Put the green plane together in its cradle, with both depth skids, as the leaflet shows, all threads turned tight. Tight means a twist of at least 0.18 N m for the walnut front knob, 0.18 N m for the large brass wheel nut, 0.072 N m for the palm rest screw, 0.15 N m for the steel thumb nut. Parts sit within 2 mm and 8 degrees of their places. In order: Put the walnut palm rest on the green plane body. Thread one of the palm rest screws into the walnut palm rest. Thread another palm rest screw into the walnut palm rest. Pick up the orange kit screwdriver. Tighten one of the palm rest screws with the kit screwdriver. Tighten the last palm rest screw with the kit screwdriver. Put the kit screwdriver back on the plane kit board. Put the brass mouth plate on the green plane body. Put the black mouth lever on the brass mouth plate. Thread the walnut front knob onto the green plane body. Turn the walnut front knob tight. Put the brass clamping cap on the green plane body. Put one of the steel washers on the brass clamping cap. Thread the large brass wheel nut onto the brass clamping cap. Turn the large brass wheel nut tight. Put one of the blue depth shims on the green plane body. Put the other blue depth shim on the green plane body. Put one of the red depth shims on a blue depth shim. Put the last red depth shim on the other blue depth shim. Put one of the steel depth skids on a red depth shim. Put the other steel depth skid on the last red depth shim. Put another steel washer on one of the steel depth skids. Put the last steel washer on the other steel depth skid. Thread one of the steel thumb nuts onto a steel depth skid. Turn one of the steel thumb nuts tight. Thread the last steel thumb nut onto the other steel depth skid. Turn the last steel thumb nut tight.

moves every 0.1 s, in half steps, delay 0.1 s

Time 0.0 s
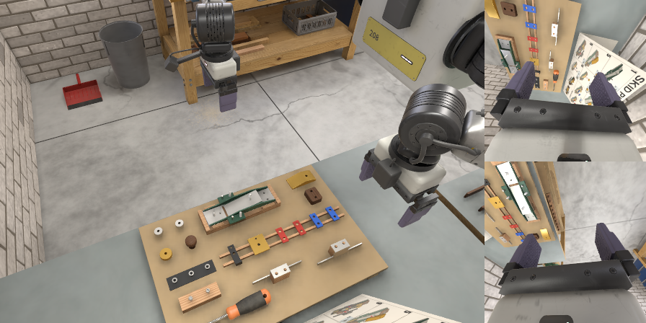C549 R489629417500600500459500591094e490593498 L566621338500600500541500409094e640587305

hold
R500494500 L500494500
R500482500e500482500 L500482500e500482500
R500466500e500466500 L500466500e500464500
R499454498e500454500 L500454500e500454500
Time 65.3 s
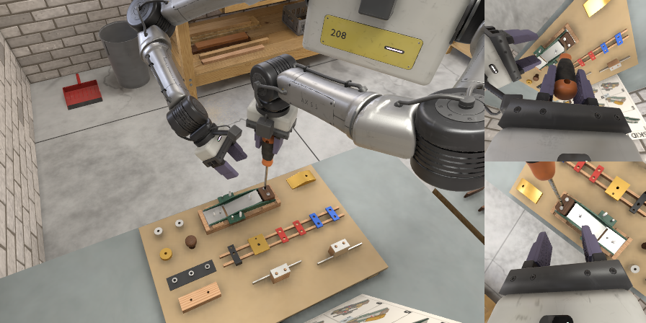C549 R500666392563574477465501406052e442612476 L518641387500600499590500457031e569574327

L498510502504546498500
L500510502504588500500
L502510504502606500500
L502510504502610500500e496498502
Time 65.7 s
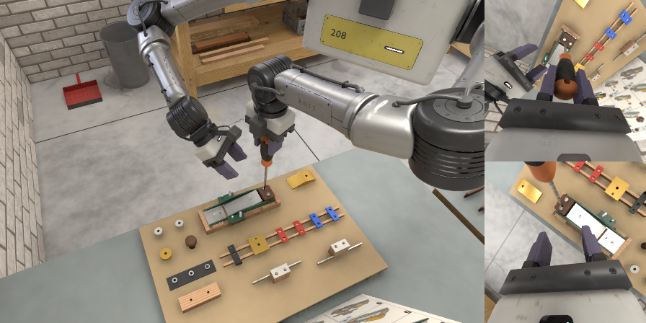C549 R500666392563574477465501406052e442612476 L517641387501600499556499417031e569573328

L502510502502612500500e498494502
L502510500504612500500e502496498
L502510500502612498500e500500500
L502510502502612498500e498500502
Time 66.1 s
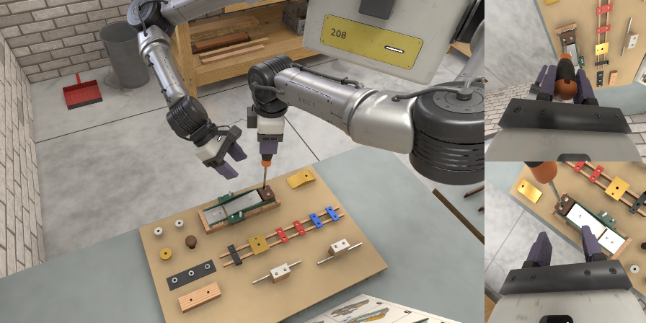C549 R500667392563574477465501406052e442612476 L517641387501600499467499406031e568571328

L504510500500612498500e498498502
L504510500500612500500e498494502
L504510498500612498500
L502510498500612498500
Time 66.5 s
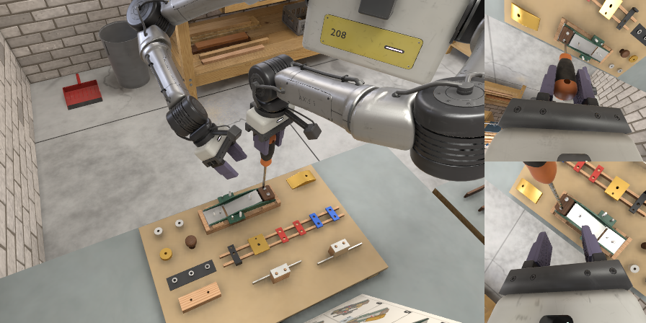C549 R500666392563574477465501406052e442611476 L517641387500600499408499461031e568569328

L502510498498612498500
L502510500498612498500
L502510498498612500500e498494502
L502510498500610500500e500494500
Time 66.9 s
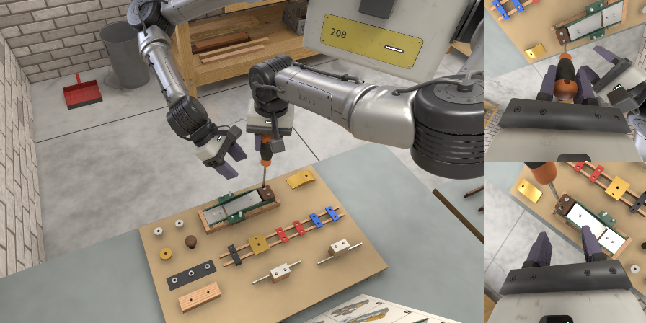C549 R500666392563574477465501406052e442611476 L517641387499600499409499541031e568568328

L500510498500612500500e500498500
L500510500498612500500e500500500
L500510502498612500500e498500502
L500510500500612500500e498500502
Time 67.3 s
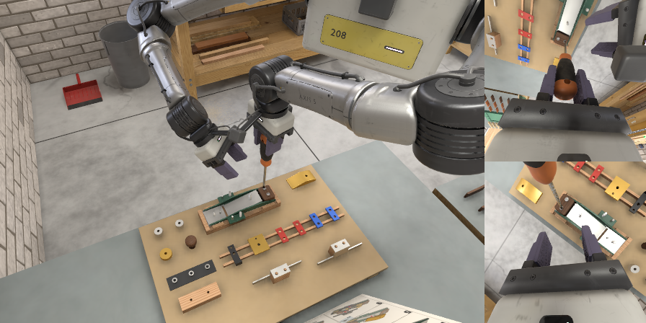C549 R500666392563574477465501407052e442612476 L517641387499600500469500595031e568567329

L500510500500612500500e498498502
L502510500500610500500e498502502
L502510502500612502500e500502500
L502510502500604500500e498502502
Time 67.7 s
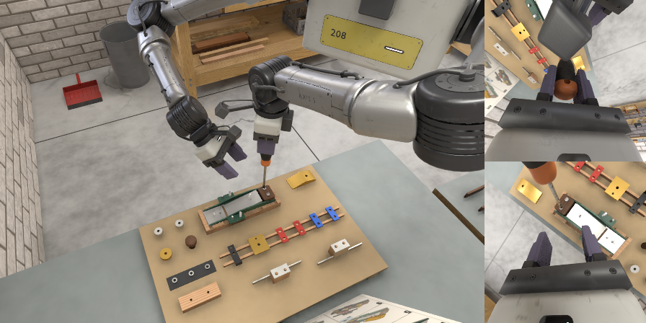C549 R500666392563574477465501406052e442612476 L517641387499600501549500587031e568566329

L502510500500566500500
L502510500
hold
hold
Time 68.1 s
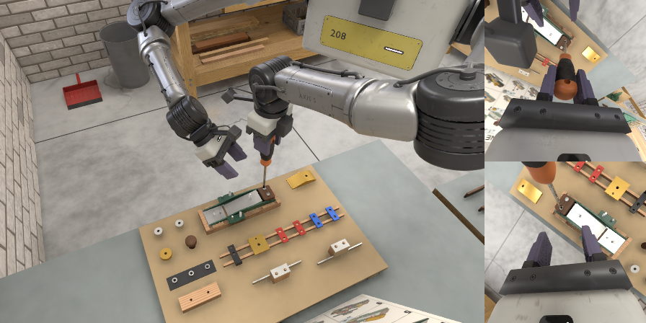C549 R500666392563574477465501406052e442612476 L517641387499600501564500577031e568566329

L502502500
L502494500500498500500
L500492500500482500500
L498494500500460500500
L498498500500430500500
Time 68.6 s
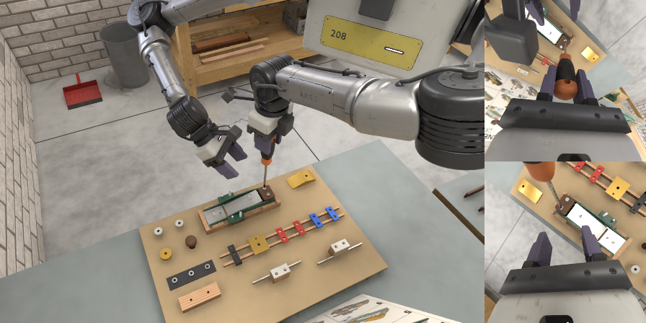C549 R500666392563574477465501406052e442612476 L517640387499600501552500585031e568565329

L500498500500402498500e498496502
L500498498500390498500
L500498498500390500500
L500498500500388500500e500500500
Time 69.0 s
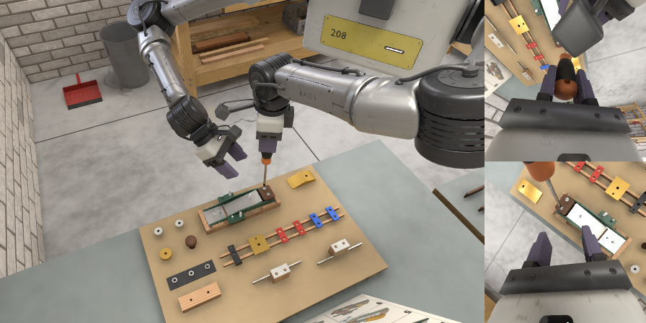C549 R500666392563574477465501406052e442612476 L517639387499600500488499599031e568565329

L500498500500388498500
L500498500500388498500
L500496500500388500500e502496498
L500496500500390500500
